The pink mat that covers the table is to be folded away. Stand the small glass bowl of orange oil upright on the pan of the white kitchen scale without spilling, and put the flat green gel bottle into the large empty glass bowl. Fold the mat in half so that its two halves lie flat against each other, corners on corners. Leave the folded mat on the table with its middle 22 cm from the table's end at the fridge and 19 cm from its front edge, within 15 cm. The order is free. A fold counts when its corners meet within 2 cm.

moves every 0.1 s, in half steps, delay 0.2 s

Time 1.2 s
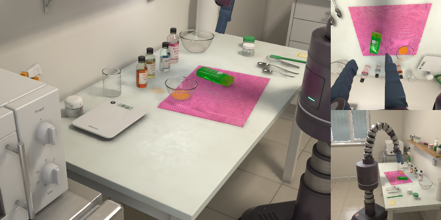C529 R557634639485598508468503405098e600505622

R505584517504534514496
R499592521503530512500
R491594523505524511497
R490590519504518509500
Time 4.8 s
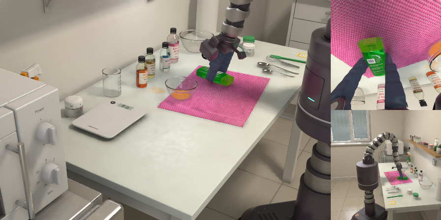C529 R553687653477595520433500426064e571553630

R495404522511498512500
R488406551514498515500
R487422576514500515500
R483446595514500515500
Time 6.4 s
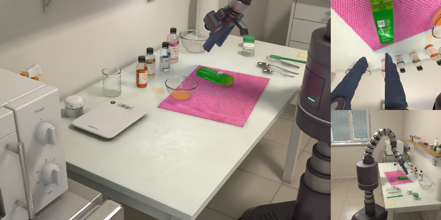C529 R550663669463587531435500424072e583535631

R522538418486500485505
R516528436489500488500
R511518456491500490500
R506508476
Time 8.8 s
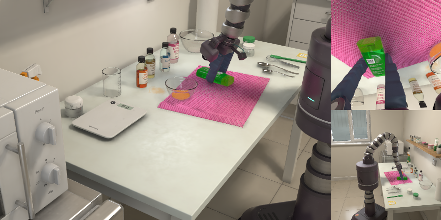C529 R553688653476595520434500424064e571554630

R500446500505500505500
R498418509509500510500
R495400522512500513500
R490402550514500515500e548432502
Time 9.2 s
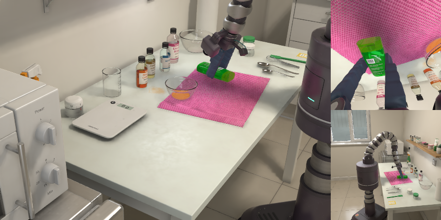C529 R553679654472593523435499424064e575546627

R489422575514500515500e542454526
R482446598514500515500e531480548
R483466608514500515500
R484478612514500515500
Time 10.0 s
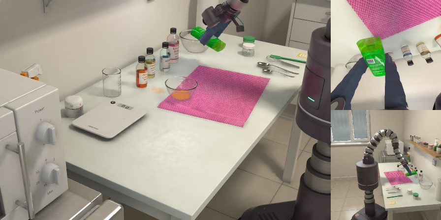C529 R545659690455581537436499423064e589537646

R483482610514500515500
R483482610514500515500e529532571
R480480613514500515500e527536572
R481484610514500515500e524542568
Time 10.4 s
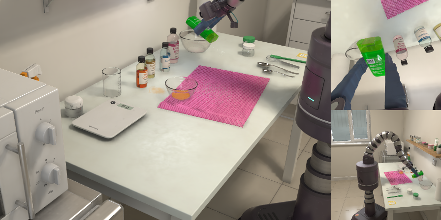C529 R541656714446573543437499423064e595542662

R482488606514500515500e521548565
R487518584511502512500e510564555
R488546565509502510500
R492570533
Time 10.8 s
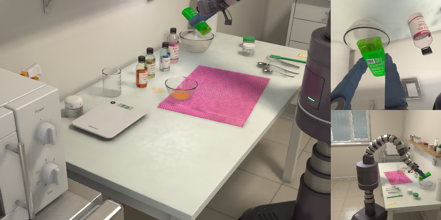C529 R537655738439563548437499422064e601550677

R497576511
R503566497
R503548495502500499500
R501524496
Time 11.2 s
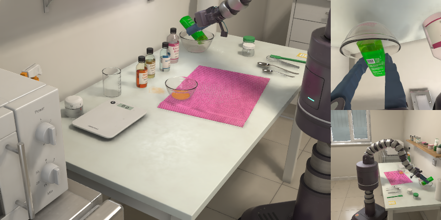C529 R535670745438560550437499422064e601566685

hold
hold
hold
R501496498
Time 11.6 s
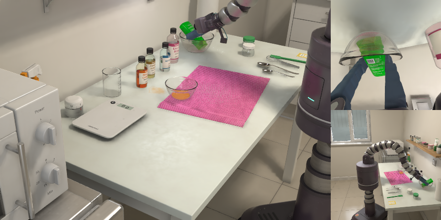C529 R535675745438560550437500422064e600573686

R501500498
R502504499
R502504499
R502502499
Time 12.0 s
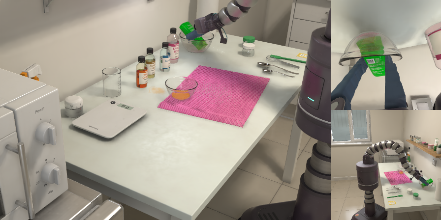C529 R535676745438560550437500422064e599573686

R501502498
R501504498
R503506497
R504492499
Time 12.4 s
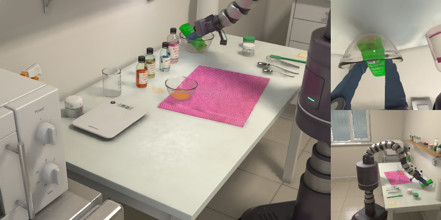C529 R535677745438560550437500422064e599575687

hold
R502492499
hold
hold
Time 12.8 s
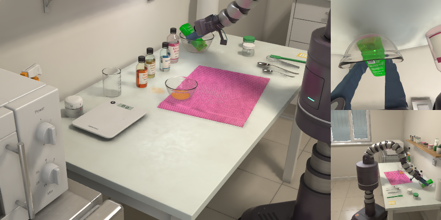C529 R535677745438560550437500422064e599575687

hold
R501496496500500500510
R499496496500500500516
R498496494
R498498494
R498498494
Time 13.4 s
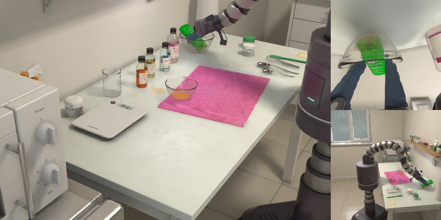C529 R535677744438560550437500422079e599575686

hold
hold
hold
R509476494
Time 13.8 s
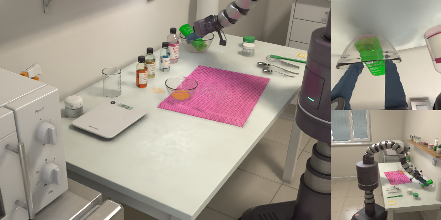C529 R535677744438560550437500422080e598575686

R517452485
R525430477
R530420465498502499497
R527422443492504500500
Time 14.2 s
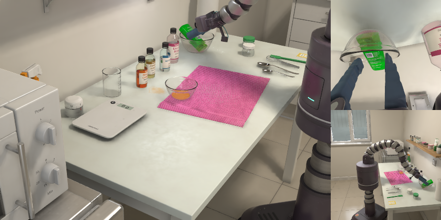C529 R537671742438560551437500422080e600570685

R521446414483506498495
R511472398476510496500
R500488388474512494495
R497500383472514495500
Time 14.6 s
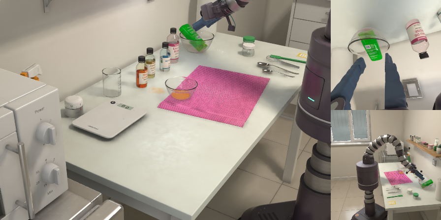C529 R542657728440564549433495426072e603552676

R497498385472514495495
R499502385470514495500
R498500381468514496495
R498498383470512495500
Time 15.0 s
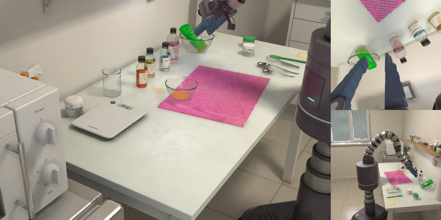C529 R541657704448574542425484436062e596542662

R498500383470512495495
R498498383468514496500
R500498382468514496496
R500498380470512495500
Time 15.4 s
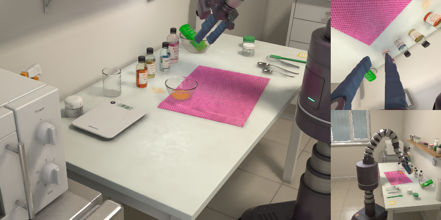C529 R540656677455584529417473451052e592533646

R501500378469512493495
R499498378468514496500
R497496383468514496495
R498496383470512495500
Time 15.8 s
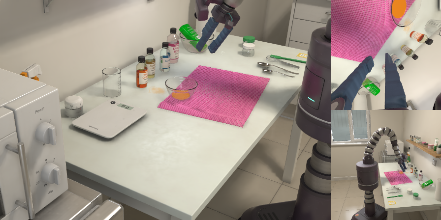C529 R540657655459590518412468465043e589529638

R497500385470512497497
R493520392472512497500
R488540404474510496500
R487552435483506498500
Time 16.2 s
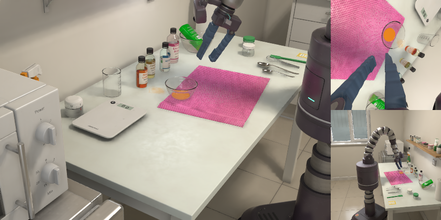C529 R539657632463593504409464481035e587526629

R490548468490502501500
R495528489
R501508496
hold
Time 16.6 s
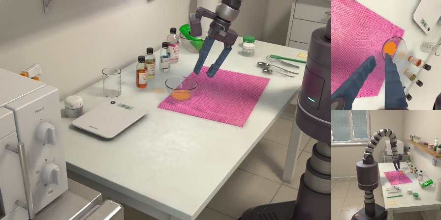C529 R536667620465594496407465489035e580535629

hold
R494514500500500500497
R487534499500500500496
R484546496e475550515
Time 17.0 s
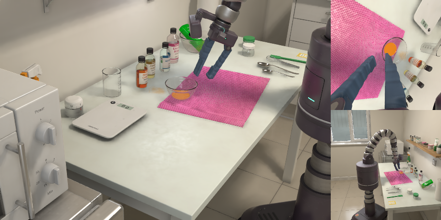C529 R536668620464593496407464488035e580537630

R486550495
R487542497
R489528499501500502482
R501516498
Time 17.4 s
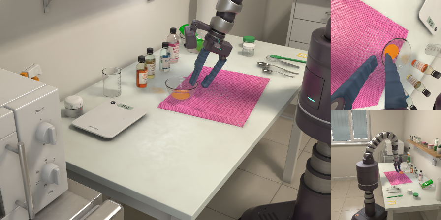C529 R532680620465594496407465488031e574549633

R510506497501500502479
R510500499
R507498502
hold
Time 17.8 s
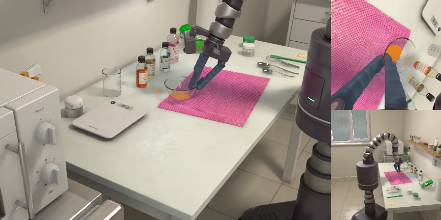C529 R532683619464593496407464488006e574552634

R502496499
hold
hold
R502476499
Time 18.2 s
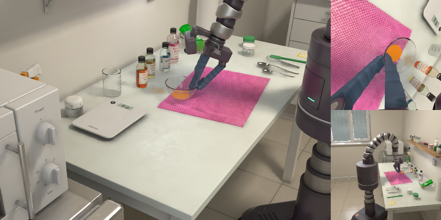C529 R533683620464593496407464488006e574552635

R501456498
R496436493
R483428484
R462434464
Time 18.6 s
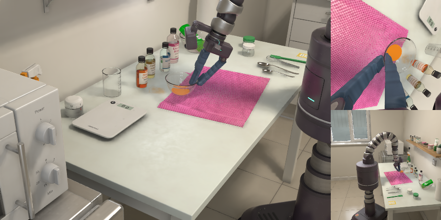C529 R532677620464593496407464488006e575548633

R439454450
R429474440
R426488439
R425496441
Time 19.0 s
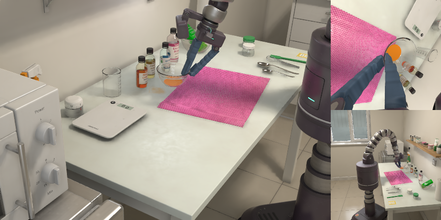C529 R520665610466594496407465488006e569535614

R426498439499500502500
R423494441
R425496443
R423496443
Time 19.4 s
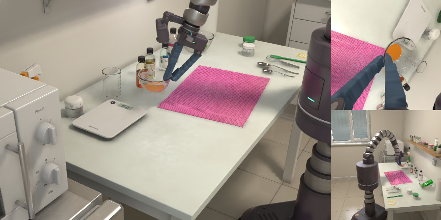C529 R505665598466594497407466488006e561538600

R421492444
R419494444
R423498443
R421498442
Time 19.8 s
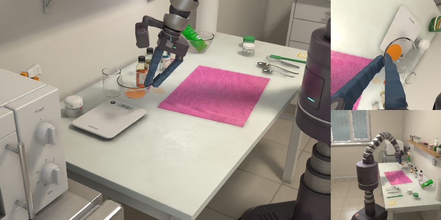C529 R487666583466594497407466488006e553546582

R423504443
R437520454497500505500
R455540470
R472544487
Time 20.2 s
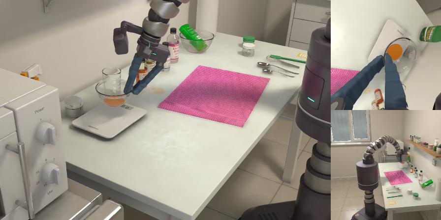C529 R473667571466594497407466488006e548554581

R487536499
R500520506
R502506506
hold
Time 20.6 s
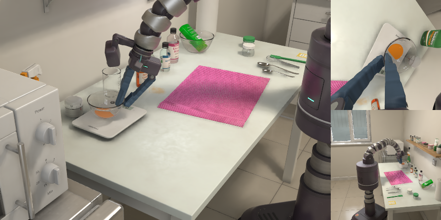C529 R468676568465594496407465488006e542565581

hold
hold
hold
hold
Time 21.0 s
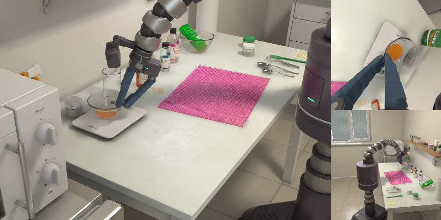C529 R468676568465593496407464488006e542566581

R501496504
hold
R502494501
hold
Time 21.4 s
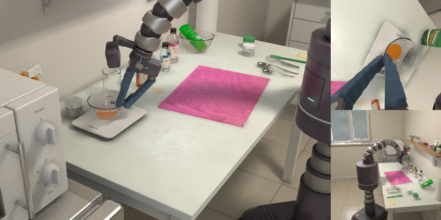C529 R468676569465593496407464488006e542566582

hold
R502500499
R502502499
R502504499
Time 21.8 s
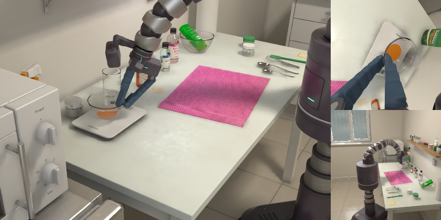C529 R468677569465593496407464488006e542566582

R502504499
R502506499
R502506499
R502506499
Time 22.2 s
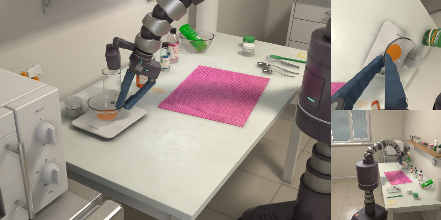C529 R468678569465593496407464488006e542567582

R501504502
R502496499500500500510
R502496499500500500508
hold
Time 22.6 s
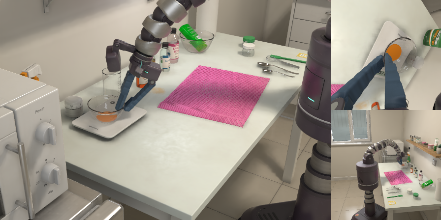C529 R468680569464593496407464488006e542569582

hold
hold
hold
R500494500500500500512
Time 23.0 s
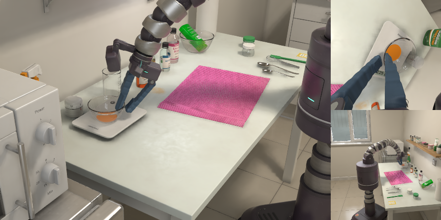C529 R468680569464593496407464488014e542569582

R496494499
hold
hold
hold
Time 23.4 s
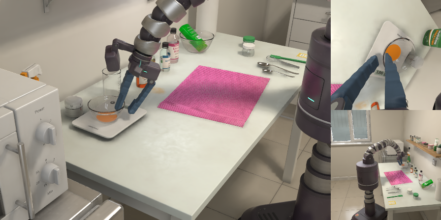C529 R467679569464593496407464488026e542569582

hold
hold
R509474502
R519450501
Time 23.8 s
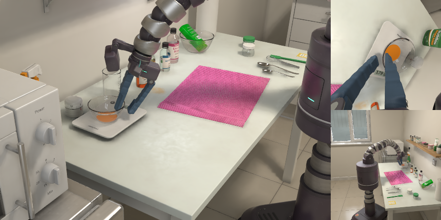C529 R467679569464593496407464488026e541569582

R538428505502496499500
R560430507501490498495
R576454513499482496500
R587488519499478496495
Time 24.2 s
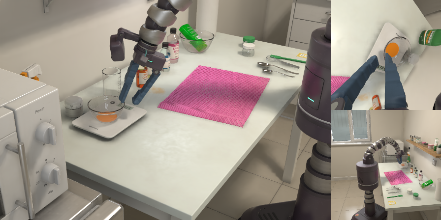C529 R472668569463593495408463486026e546559580

R594506521501474496500
R592508522501474498500
R594508521501474498496e522472519
R596512521501472496500e525482525
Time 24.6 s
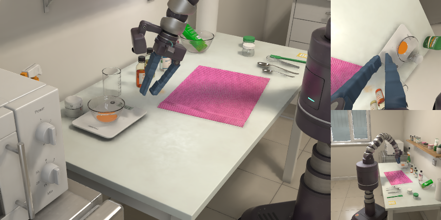C529 R490666575465593489411463472017e555547579

R597510524501472496497e525486531
R598508526501472498500e526488537
R603510529503470497500e527490547
R606514533503470497500e528494567
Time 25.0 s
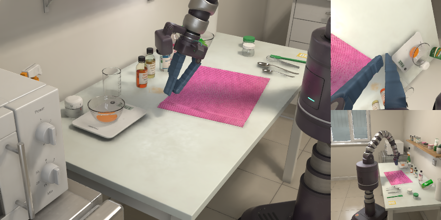C529 R511668580468593482419464455010e560541588

R607514532501470498490e531502589
R610518527501466496500e531506571
R610526527503466495500e519514526
R591548524505468495500e492534486
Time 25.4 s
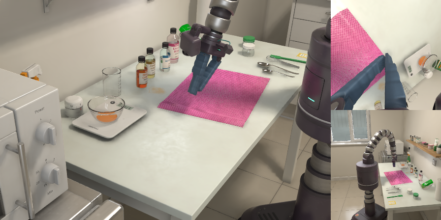C529 R536671587474594476433465435000e570539611

R575572518507466494500e472560472
R548574508506472492500
R521560503505482495500
R508534500503490497500
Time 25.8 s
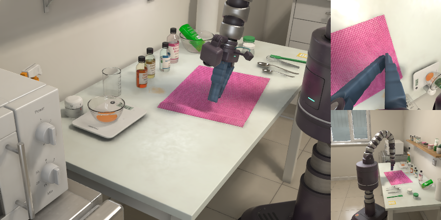C529 R550682591482595474447469421000e568546607

R504510499
hold
hold
hold
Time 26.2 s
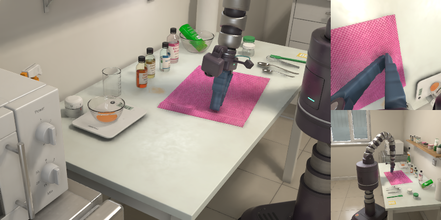C529 R551689591485596475452471417000e564554605

R502500499
R502502499
R502504499
R502504499
R502504499
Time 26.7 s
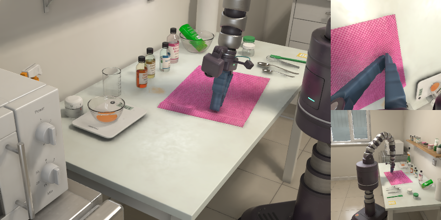C529 R551689591485596475452471417000e563554605

R502504499
R502506499
R502498499
hold
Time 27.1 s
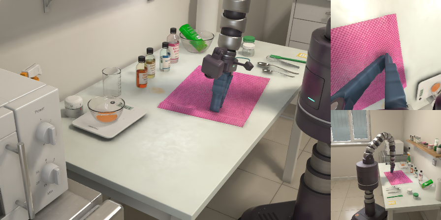C529 R551690591485596475452471417000e563555604

hold
hold
hold
hold
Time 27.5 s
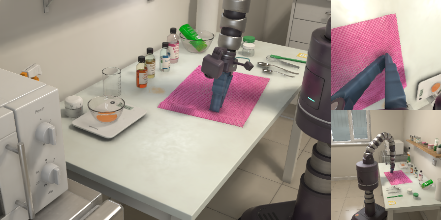C529 R551690591485596475452471417000e563555604

hold
R501502498
R502502493
R501502489
R501502481
R501502473
R499502465
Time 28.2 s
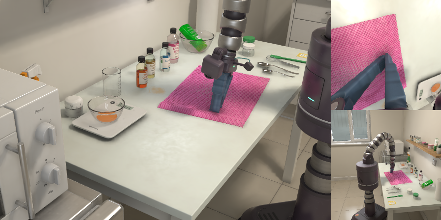C529 R551690590485596475452471417000e563555602

R498502461
R500502459
R499502455
R499502457e494506470
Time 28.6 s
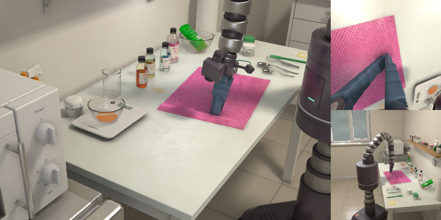C529 R551690584485596476452472417000e563555597

R498502459e496504476
R498502461e497506474
R498502468e495506472
R497504474
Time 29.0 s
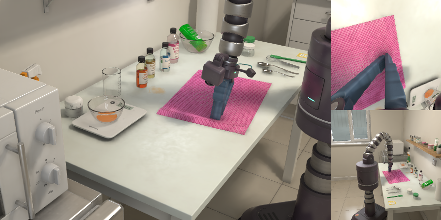C529 R550690577485596476452472417000e563555590

R502498499500500500510
R501498502500500500505
hold
hold
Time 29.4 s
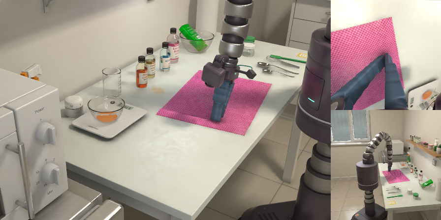C529 R550690574486596476452472417009e563555588

hold
R502498499502500499500
R502498499507494496500
R504496499511488493500
